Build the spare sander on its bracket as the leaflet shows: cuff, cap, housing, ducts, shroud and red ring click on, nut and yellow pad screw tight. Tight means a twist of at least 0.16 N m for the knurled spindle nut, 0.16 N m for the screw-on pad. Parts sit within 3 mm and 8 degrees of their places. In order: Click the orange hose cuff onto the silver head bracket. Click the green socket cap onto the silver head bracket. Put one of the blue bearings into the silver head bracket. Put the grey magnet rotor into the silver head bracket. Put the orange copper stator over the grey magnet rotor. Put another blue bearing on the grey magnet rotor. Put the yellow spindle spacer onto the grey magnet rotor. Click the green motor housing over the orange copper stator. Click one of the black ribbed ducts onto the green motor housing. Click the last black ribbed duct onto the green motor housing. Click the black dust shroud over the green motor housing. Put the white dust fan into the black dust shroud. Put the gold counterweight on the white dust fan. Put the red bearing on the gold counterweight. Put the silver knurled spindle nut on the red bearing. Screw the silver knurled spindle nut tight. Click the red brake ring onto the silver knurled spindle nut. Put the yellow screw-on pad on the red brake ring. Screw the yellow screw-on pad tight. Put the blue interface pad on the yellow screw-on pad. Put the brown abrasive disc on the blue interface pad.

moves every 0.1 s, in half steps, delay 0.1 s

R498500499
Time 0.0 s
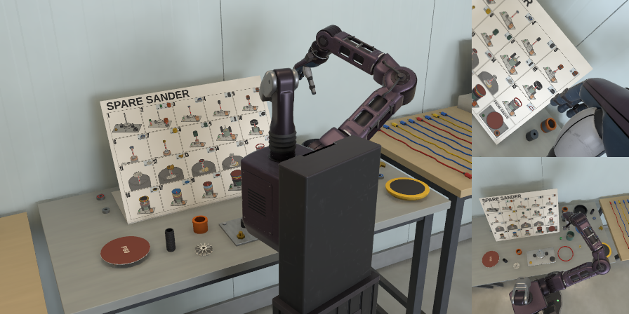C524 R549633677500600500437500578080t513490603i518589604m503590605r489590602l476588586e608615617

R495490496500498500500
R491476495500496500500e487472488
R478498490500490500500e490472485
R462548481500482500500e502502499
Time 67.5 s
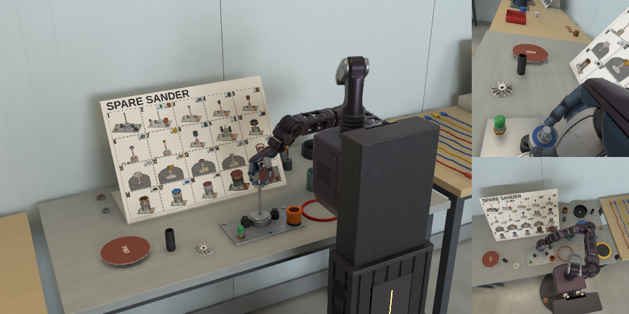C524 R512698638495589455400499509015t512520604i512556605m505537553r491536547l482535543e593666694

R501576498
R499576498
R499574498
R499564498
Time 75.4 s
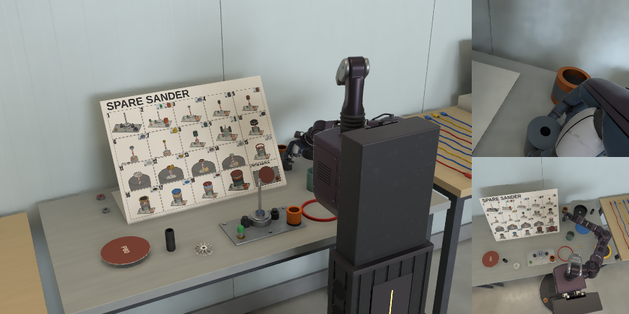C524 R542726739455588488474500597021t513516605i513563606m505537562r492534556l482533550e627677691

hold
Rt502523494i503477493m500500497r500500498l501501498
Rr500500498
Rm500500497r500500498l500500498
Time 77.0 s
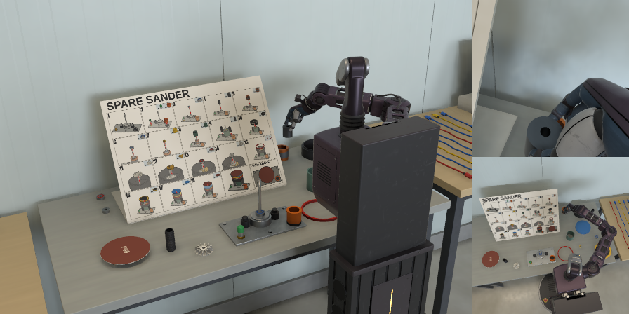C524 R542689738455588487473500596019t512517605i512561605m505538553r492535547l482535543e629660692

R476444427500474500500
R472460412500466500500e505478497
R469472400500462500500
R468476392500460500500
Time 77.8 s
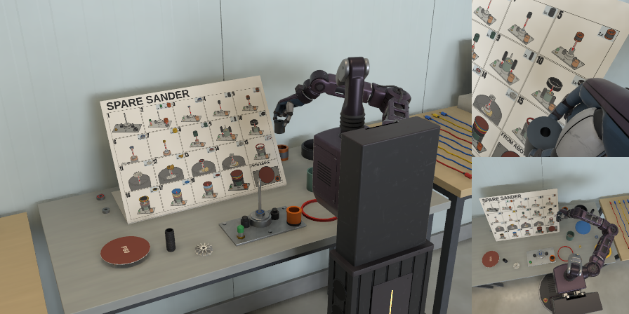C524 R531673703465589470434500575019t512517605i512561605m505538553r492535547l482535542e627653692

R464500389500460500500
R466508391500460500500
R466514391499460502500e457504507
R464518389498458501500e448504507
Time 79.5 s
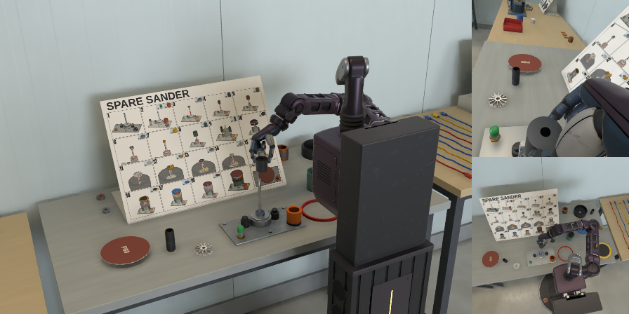C524 R514680644496588453400501509019t512517605i512561605m505538553r492535547l482535542e597657694

R490508475
R488512470498500501500
R490514470t504523493r499501500
R493516479
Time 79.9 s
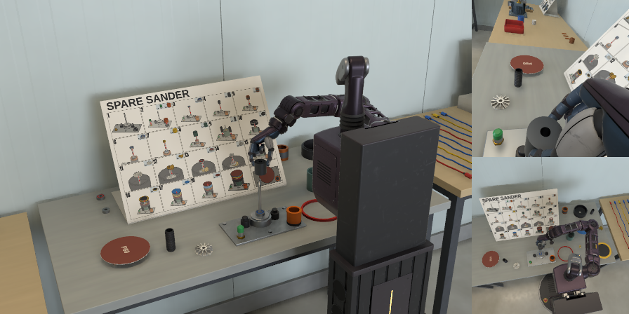C524 R513681641496588453400500509019t512517605i512561605m505538553r492535547l482535542e594658694

R497516489
R499514496
R499510498
R501506498
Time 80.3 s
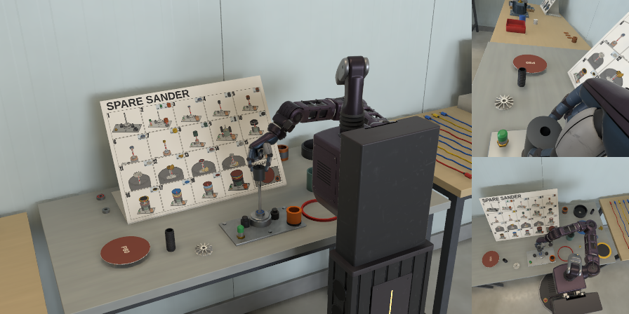C524 R512685638495588452400500509019t513518604i512561605m505538553r491536547l482535542e593660694

R499502498
hold
hold
hold
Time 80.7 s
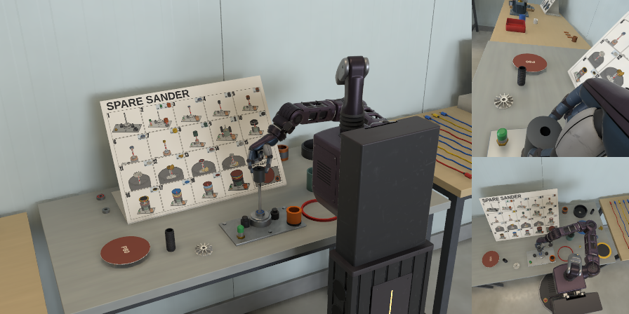C524 R512686638495588452400500509019t513518604i512561605m505538553r491536547l482535542e593660694

R501508498
R501520498
R501540498
R499556498e504532499
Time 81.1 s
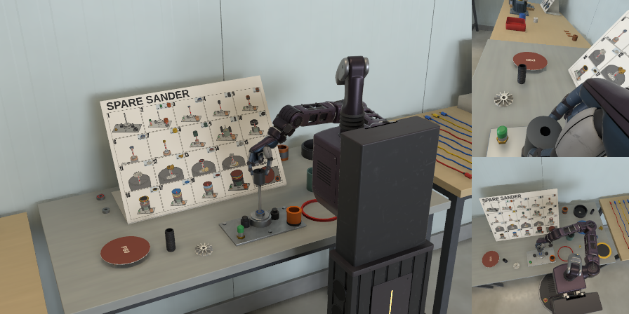C524 R512689638495588452400500509019t513518604i512561605m505538553r491536547l482535542e593662694

R499568498e503540497
R499572498t501522493e507542498
R499570498
R499568498
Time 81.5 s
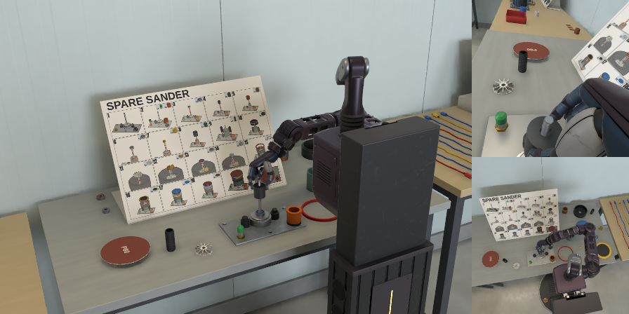C524 R512703638496587452400500509019t513517604i512561605m505538553r491536547l482535542e594669693

R501558498
R501546498
R501530498
R499514498
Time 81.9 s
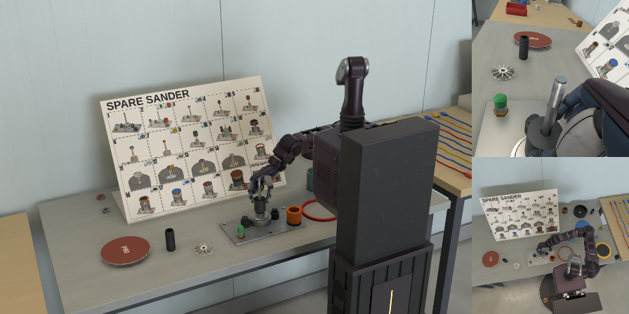C524 R512714638496587452400500509019t512517604i512561605m505538553r491536547l482535542e595677692

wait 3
R499500498t502512498i502488498
Rt501500500i500499500
R501498498t500498500i500502500
Rt500496500i500504500
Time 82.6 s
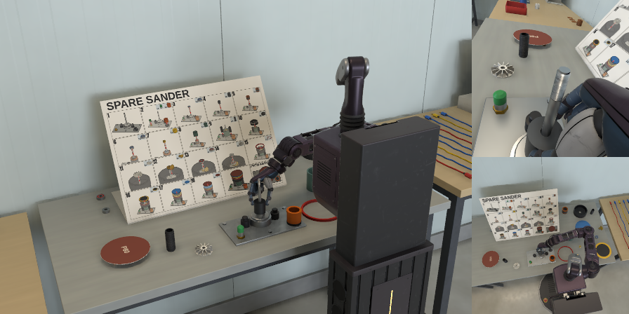C524 R512715638495587452400500509021t512516604i512562605m505538553r491536547l482535542e595679692

Rt500490500i500510500m500499502r500500501l500500501
Rt501481500i501520499m500499506r500499504l500498504
Rt501485500i501515500m500498506r500499503l500499503
Rm500499506r500498505l501498505
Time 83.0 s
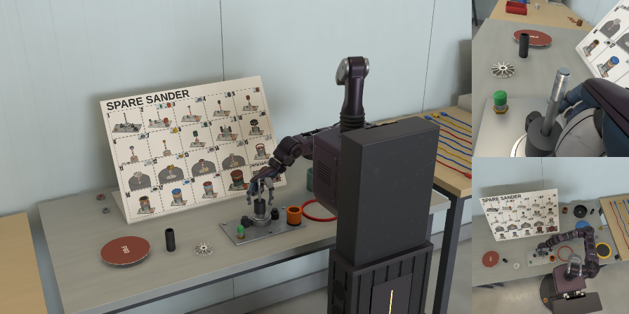C524 R512715638495587452400500509041t512503605i512577605m505537556r491535549l481534545e595679692

Ri500501500m500500504r500500503l500500503
Rm500501503r500501503
Rr500500502l500500501
Rr500499502l501500501
R499484502500502500500
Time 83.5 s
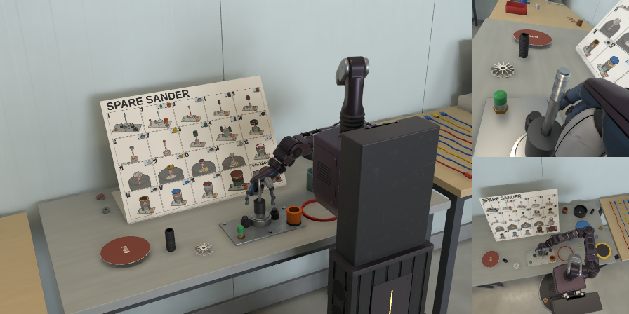C524 R512715638495588452400500509048t513498604i512581605m505537562r491535554l481534548e595679692

R502454509500504500500l501500501
R507430529500512500500
R515420558500522500500
R522420579500530500500
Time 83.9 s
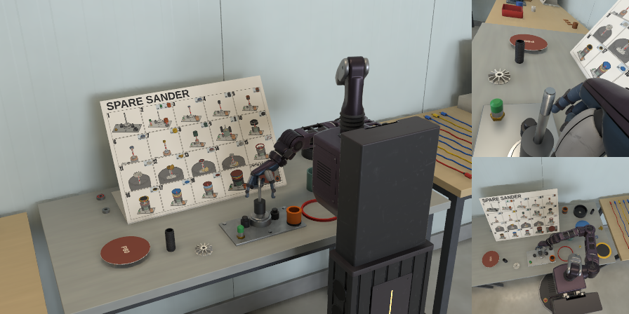C524 R512707641494588452401500513048t513498604i512581605m505537562r491534555l482533549e597674693

R524420585500532500500
R524420585501532498500e556438507
R522418585501534498500
R523420583501534498500
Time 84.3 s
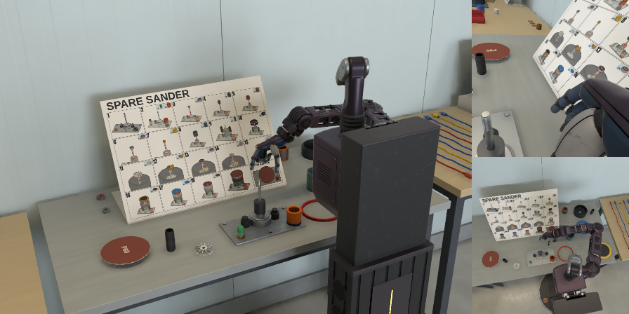C524 R517691657484587454406500533048t513498604i512581605m505537562r491534555l482533549e608663695

R521420582500532500500
R522420585500532500500
R522420585502532499500
R522420585502534499500
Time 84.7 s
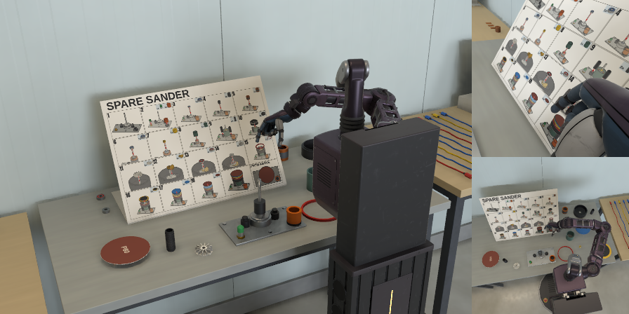C524 R521675675474587459416500554048t513498604i512581605m505537562r491534555l482533549e617654694

R523426583501534498500
R524436587500536500500e519464493
R523454589502536501500e516472494
R523476596502538499500e514482495
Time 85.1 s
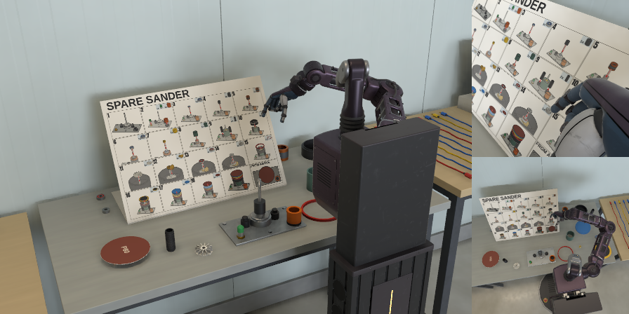C524 R525662690467588465429501570048t513498604i512581605m505537562r491534555l482533549e621646693

R525498598502538499500e513500497
R528510603500540500500e511504499
R528522603500540500500
R527528605502542499500
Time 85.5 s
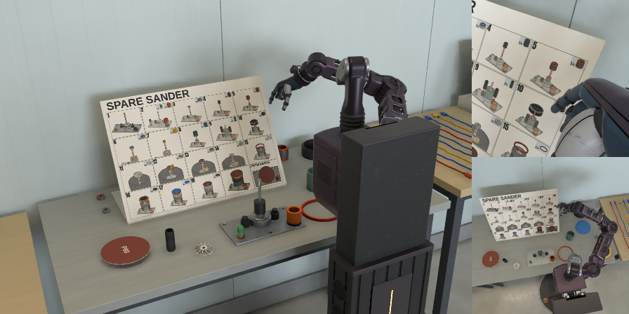C524 R531658713458588477452501588048t513498604i512581605m505537562r491534555l482533549e623645692

R526530602502542499500
R526528602502542499500
R526528602502542501500
R525534598502540499500
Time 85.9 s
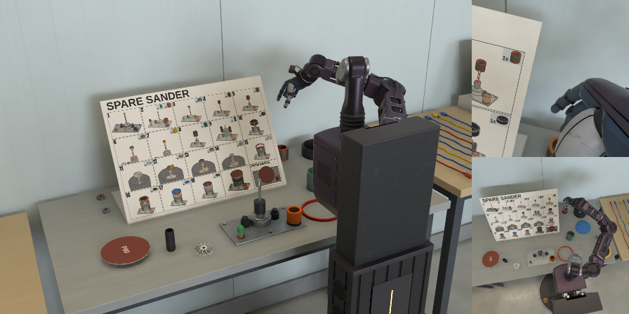C524 R537664735454588489478501598048t513498604i512581605m505537562r491534555l482533549e622647693

R520542586502536499500
R514552568502528499500e480518505
R511564549502522501500e488524505
R507576529502512501500e497530503
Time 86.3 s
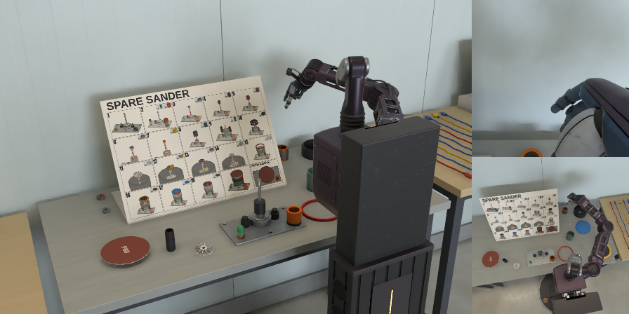C524 R542672753453588501503501600048t513498604i512581605m505537562r491534555l482533549e618650694

R501588511502506501500
R499594502
R499596498
R499598498
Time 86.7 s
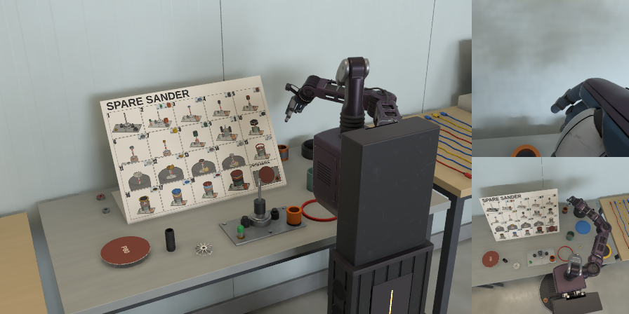C524 R543689758453588504509500600048t513498604i512581605m505537562r491534555l482533549e618657695

R499596498
R499582498
R499560496e496524499
R499534496
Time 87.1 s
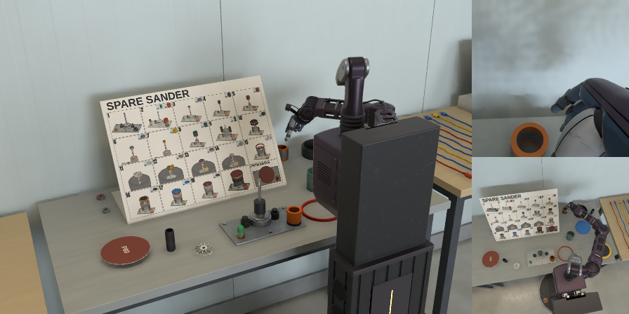C524 R543708758453588504509500600048t513498604i512581605m505537562r491534555l482533549e618667694

hold
R499502498
hold
hold
R495504505
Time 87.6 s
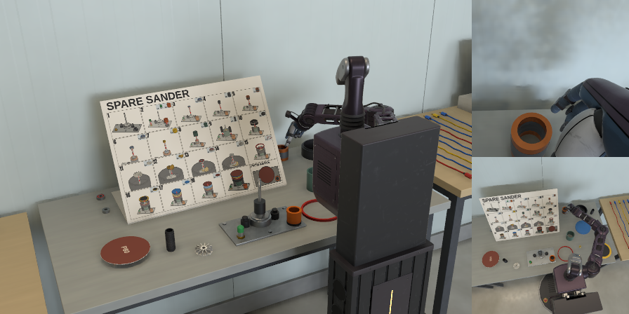C524 R543713758453588504509500600048t513498604i512581605m505537562r491534555l482533549e617668694

R489512511
R482524522
R476532529
R482538522
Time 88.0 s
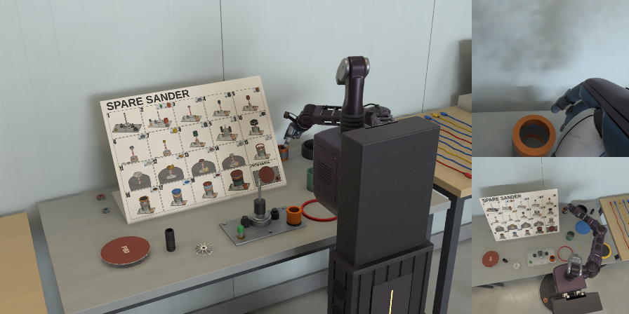C524 R541715760453588504509500600048t513498604i512581605m505537562r491534555l482533549e613670694

R489540511
R497532503
R498522499
hold
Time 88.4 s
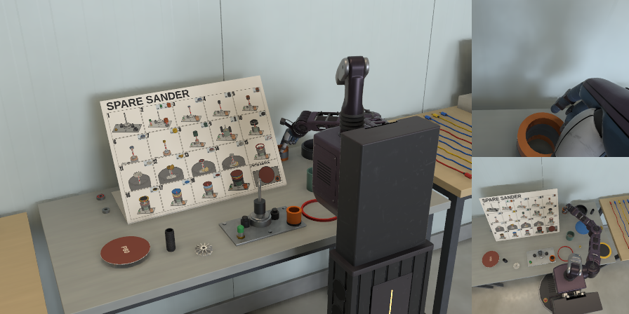C524 R538723764453588504509500600048t513498604i512581605m505537562r491534555l482533549e607674694

hold
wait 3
Rt500506500i500495500
hold
Rt500506500i500495500
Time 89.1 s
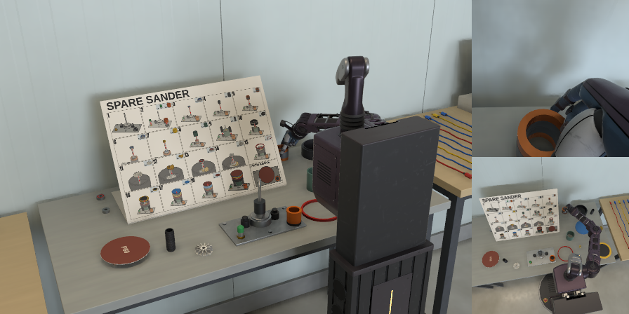C524 R538724764453588504509500600045t513500604i512578605m505537562r491534555l482533549e607675694

Rt500506500i500495500
R501500496t500505500i500495500
Rt500505500i500495500
Rt500504500i500499500
R499498498t500508500i501490500
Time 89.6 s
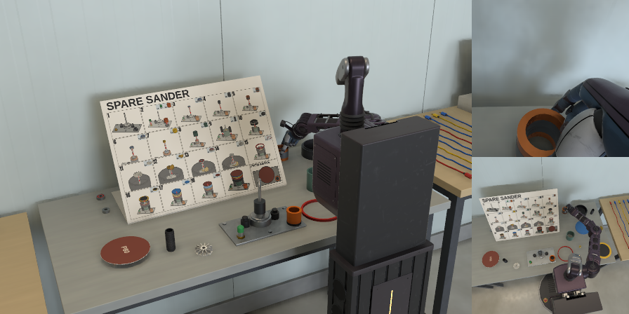C524 R538724764453588504509500600036t513506604i513573605m505537562r491534555l482533549e607675694

Rt501518498i502480498m500500497r500500498l500500498
Rt501527496i502471495
Rr500500497
Rt502529495i503471494m500500497l501500498
Rt502528494r500500498
Rm500500497r500500498l501500498
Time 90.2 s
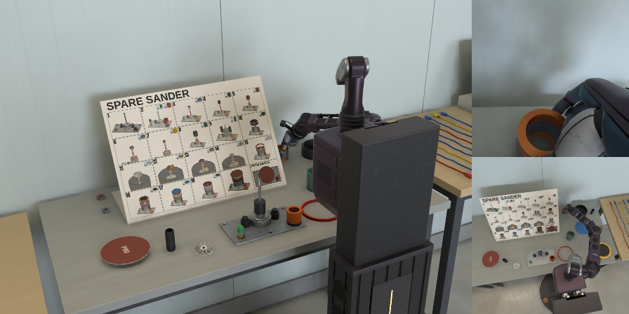C524 R538724764453588504509500600032t513509605i512570605m505537558r491534552l482533547e607675694

hold
R499492498t501528494m500500498r500500498l500500498
R500466492501496498500
R501436482500490500500m500500498r500501498l500500498
R505410458500476500500e555452505
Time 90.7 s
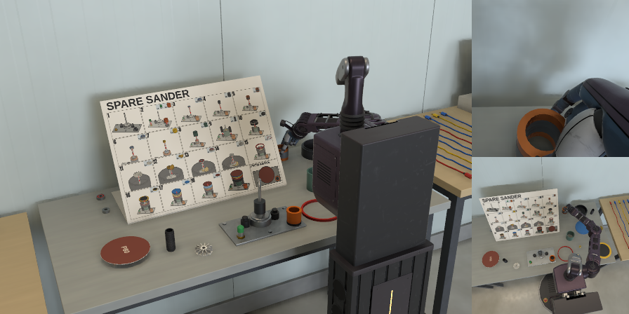C524 R538723764453588504508500600032t511509604i513571605m505537555r492533550l482533545e608674694

R509402436500462500500t504528494m500501498r500501498l500501499
R511402424500452500500
R511404422500450500500
R509406422500450500500
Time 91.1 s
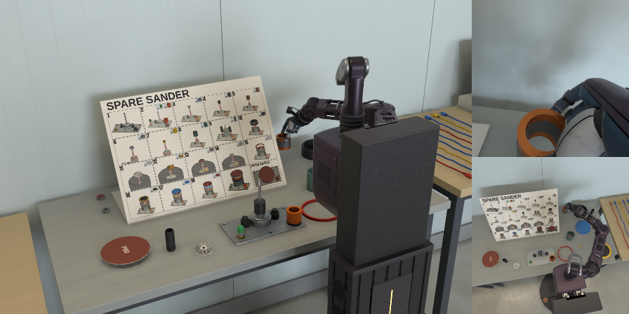C524 R540705753454588494486500599032t511509604i514571605m505538553r492535548l482534543e620665694

R507404421498450499500t505528494r500501499l500501500
R508404419498448499500
R507404421500448500500e527466491
R507406421499450502500e521468493
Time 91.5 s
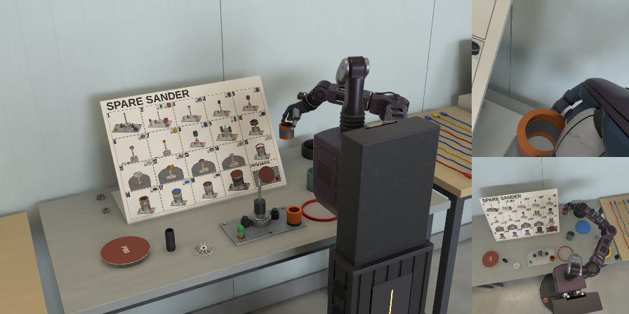C524 R542688737459589479454500589033t513509605i514571605m505538553r492535547l482535543e629659692

R506408419498450501500e514468494
R501420415498450499500
R493432413500450500500
R480454407500454500500
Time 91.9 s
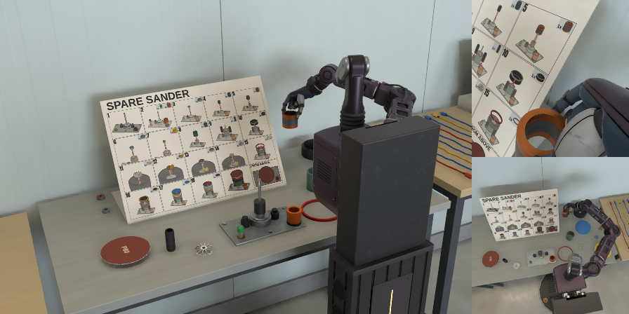C524 R543672723466588467430500572033t513509605i513571605m505538553r492535547l482535543e632653691

R471472403500454500500
R462494396498456499500
R455508392498456499500
R451516391498456499500e460510510
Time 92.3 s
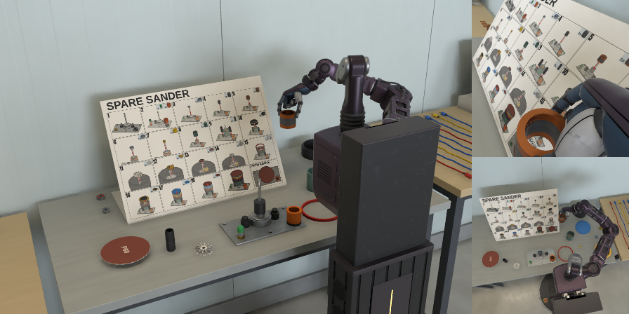C524 R539665702480589458410500543033t513509605i513571605m505538553r492535547l482535543e628651692

R450516389500456500500e452506510
R451516391500458500500e448504508
R452516389498458501500
R451518391498458501500
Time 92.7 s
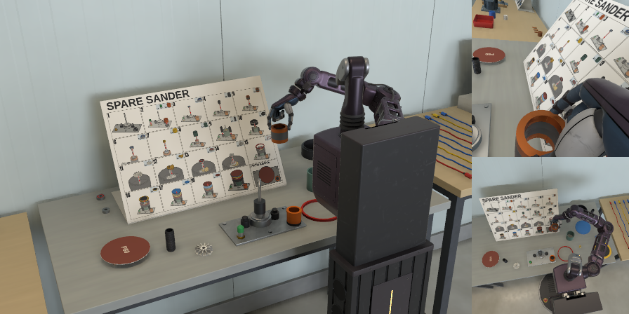C524 R530669681494589454401501514032t514509605i513571605m505538553r492535547l482535543e618653694

R451518391500458500500
R449518391500458500500
R450518389500458500500
R454524396500462500500
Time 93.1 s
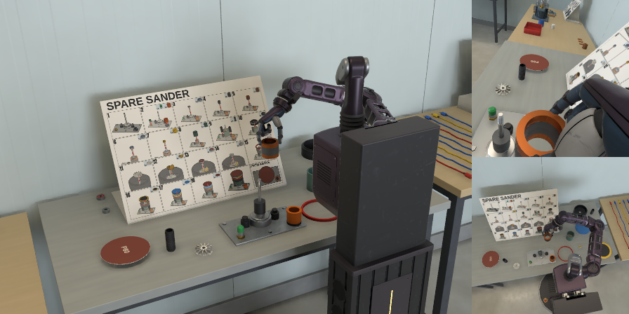C524 R521673662506589454401500489032t514509605i513571605m505538553r492535547l482535543e602655695

R461532408500466500500e423516485
R470546429498474501500e441524488
R480560451498482501500
R488576474500490500500
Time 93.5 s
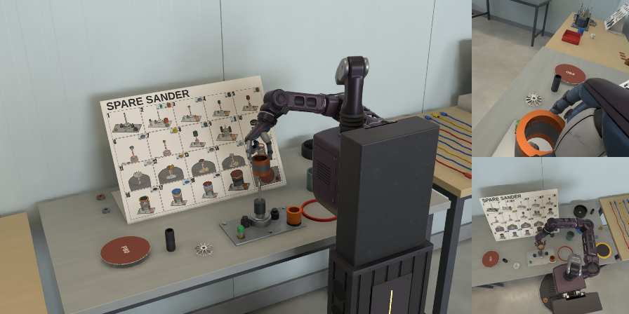C524 R513680641518588457408501462032t514509605i513571605m505538553r492535547l482535543e586659692

R497582489
R499568496
R501546498
R501522498
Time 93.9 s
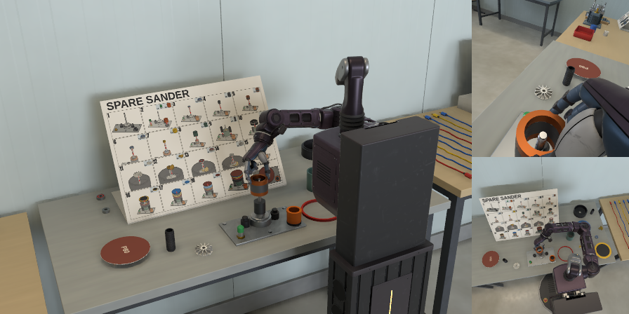C524 R511695638521588458409501458032t514509605i513571605m505538553r492535547l482535543e584668691

hold
hold
hold
hold
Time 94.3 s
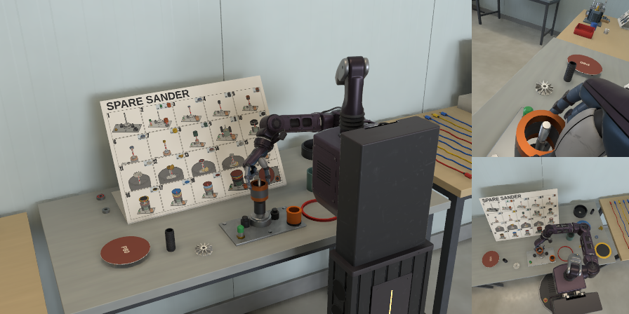C524 R511698638520588458409500458032t514509605i513571605m505538553r492535547l482535543e584670691

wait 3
R501508498
R501518498498500501500
R501520498
R501516498
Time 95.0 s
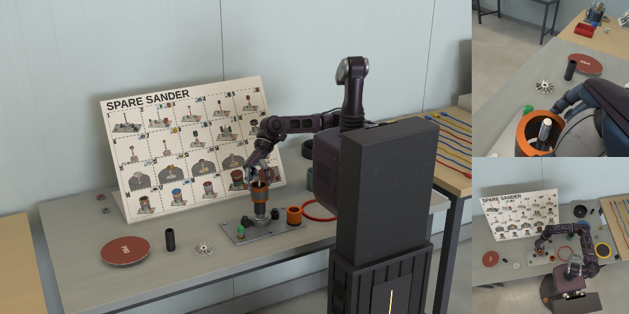C524 R511700638520588457409500458032t514509605i513571605m505538553r492535547l482535543e585671691

R501512498
R501508498
hold
hold
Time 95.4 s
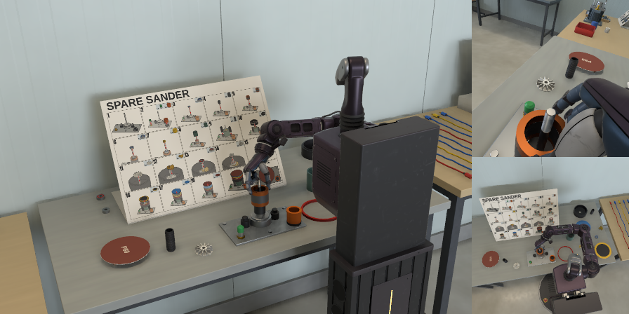C524 R512703638520588456409499458032t514509605i513571605m505538553r492535547l482535543e585674691

hold
R499506498
R499516498
R499534498e502512499
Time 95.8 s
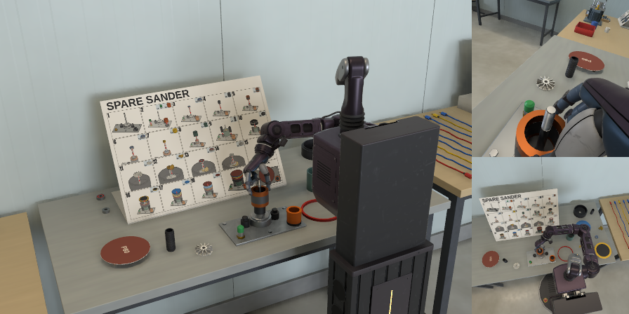C524 R512705638520588457409499458032t514509605i513571605m505538553r492535547l482535543e585674691

R501544498
R501544498
R501534498
R499520498
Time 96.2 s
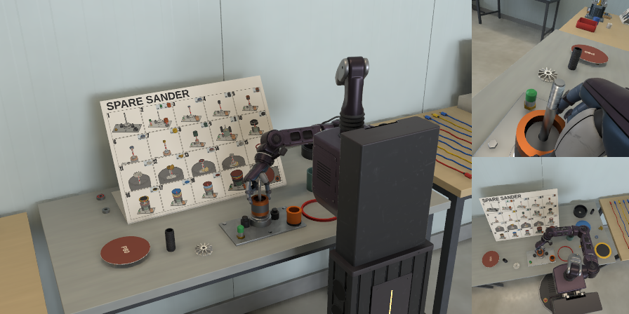C524 R512713638520588456409499458032t514509605i513571605m505538553r492535547l482535543e586678690

R499508498
R499502498
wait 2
R501502498t501514498i500485498
Rt499500500i499500500
Rt500498500i500502500
Rt500496500i500504500
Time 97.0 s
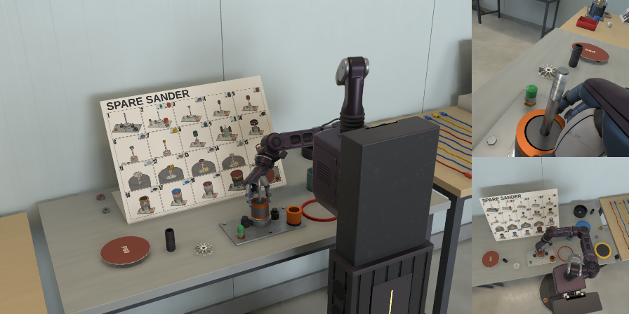C524 R512715638520588456409499458033t514508604i513571605m505538553r492535547l482535543e586680690

Rt500489499i501510500m500499502r500500501l500500501
R499500498t499490500i500510500m500500505r500498503l501498504
Rt499494500i500504500m500500505r500499505l500499503
Rt499499500i499499500m500500505l501498505
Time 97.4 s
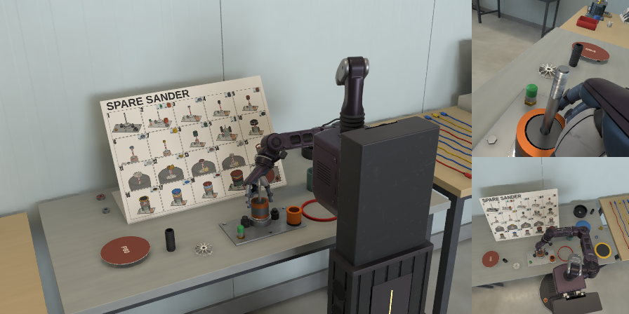C524 R512715638520588456409499458047t514499604i514581606m505537555r492535548l482535544e586680690

Ri499497500m500500504r500500502
Rt500501500m500499504r500500502
R501490498
R501472498r500500502l500500501
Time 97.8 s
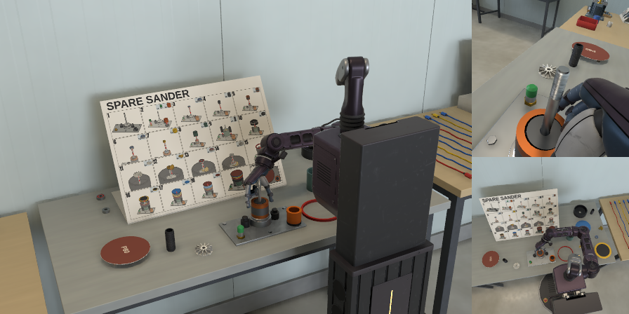C524 R512715638520588457409499458047t513498604i513579605m505537561r492534552l482533549e586680689

R499444498r500500502l500500501
R499412498
R503400503500502500500
R511404513500504500500r500500501e509442511
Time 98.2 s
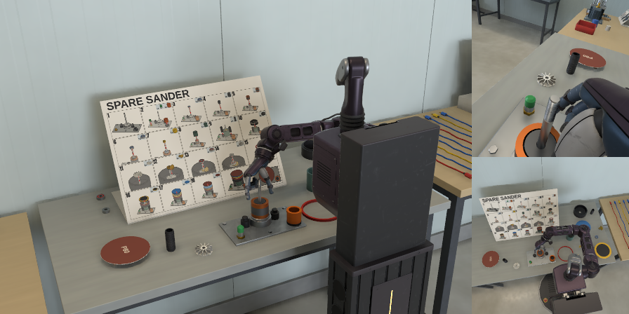C524 R511705638520588457409499458047t513498604i512579605m505537562r492534555l482533550e585674691

R523428531501508498500e533450515
R536456551501512498500
R549484570500516500500
R560506585500518500500
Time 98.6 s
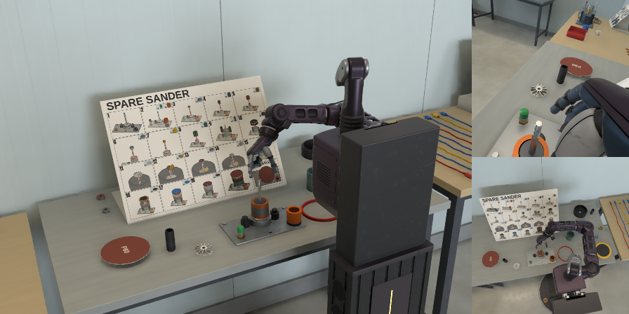C524 R516690644518588456407500463047t513498604i512579605m505537562r492534555l482533550e591665693

R566520593500520500500
R565526595501522498500
R565526595501522498500
R566526593501520498500e584508490
